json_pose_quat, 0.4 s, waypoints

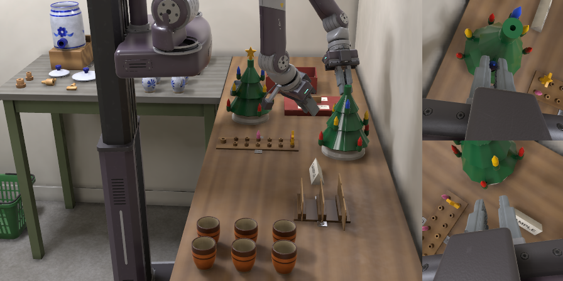R 429 -175 185, 52 37 -77, 58 -81 0, 20. L 560 -33 184, 7 -60 -80, -99 -12 0, 11. Base. Camera 152 -1692 805, 0 91 -42, 100 -1 -3
{"right": {"position": [0.429, -0.175, 0.185], "rotation": [0.105, -0.896, -0.286, -0.324], "gripper": 0.020}, "left": {"position": [0.560, -0.033, 0.184], "rotation": [0.212, 0.708, -0.630, 0.238], "gripper": 0.011}, "base": [0.000, 0.000, 0.000]}

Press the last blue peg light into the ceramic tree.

{"left": {"position": [0.560, -0.033, 0.180], "rotation": [0.212, 0.709, -0.630, 0.237], "gripper": 0.000}}
